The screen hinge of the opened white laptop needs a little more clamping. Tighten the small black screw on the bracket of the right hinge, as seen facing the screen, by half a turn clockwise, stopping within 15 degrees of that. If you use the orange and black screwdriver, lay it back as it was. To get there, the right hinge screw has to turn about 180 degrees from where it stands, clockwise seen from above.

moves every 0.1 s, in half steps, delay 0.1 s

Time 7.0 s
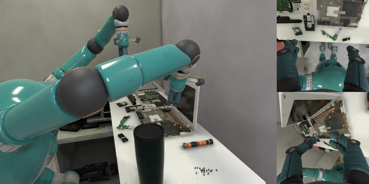C518 R529566416495581558485557419033t500474645i512524646m488524646e473530338 L480541472500600500520500402126t500575645i512426647m488426647e436518521

R515498464438468480500e516476578
R511472462438468482500e508470582
R505458462442472485500
R501456470452478489500
R501464478466486493500
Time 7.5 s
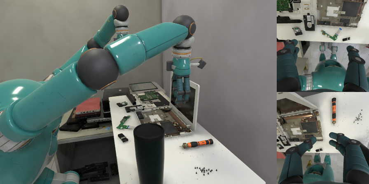C518 R532559405499600507515508401033t500474645i512524646m488524646e475523358 L480541472500600500520500402126t500575645i512426647m488426647e436518521

R500480490484494498500
hold
hold
hold
R510516498 L498500506
R522536497498500502500 L498500512
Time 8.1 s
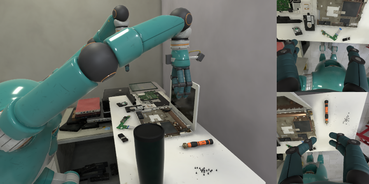C518 R532557404500600500518500402033t500474645i512524646m488524646e475522362 L480541472500600500520500402126t500575645i512426647m488426647e436518521

R536556497498500504500 L497500520
R546568497500498504500 L495500526e486498516
R550576495500498504500 L493500528e484498518
R550576495498500504500 L493500526e484498518
R544578497 L495500528e486500516
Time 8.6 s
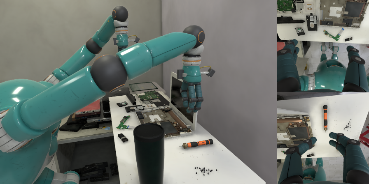C518 R543574402496600499519500402033t500474645i512524646m488524646e481534371 L479541478500600500520500402126t500575645i512426647m488426647e432518526

R536582499500500502500 L495500526e486500516
R530584497500500502500 L493500526e484500516
R526582501 L495500526e482498516
R520568501 L495500522
R514548500500500500500 L498498514
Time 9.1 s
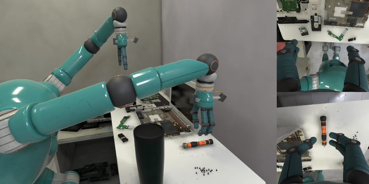C518 R552596402494600499518500402033t500474645i512524646m488524646e485548378 L478541485500600500520499402126t500575645i512426647m488426647e428518530

R506526500 L498500508
hold
L500500500
hold
Rt500503500i500497500m500497500
R500504498500498502500i500498500m500498500
